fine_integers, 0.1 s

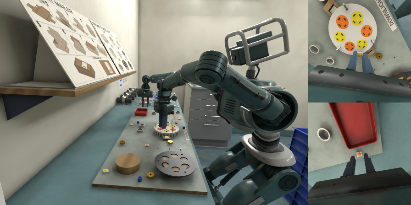R 589 -386 51, 0 0 -100, 100 -6 0, 26. L 448 58 74, 0 1 -100, -58 81 0, 17. Base. Camera 455 828 392, 5 -97 -25, -100 -6 3
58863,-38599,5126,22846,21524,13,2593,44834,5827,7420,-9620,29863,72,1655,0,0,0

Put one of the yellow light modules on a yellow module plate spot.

58880,-38614,5170,22845,21524,18,2593,43907,4630,7720,-11934,29020,77,913,-15,-4,0
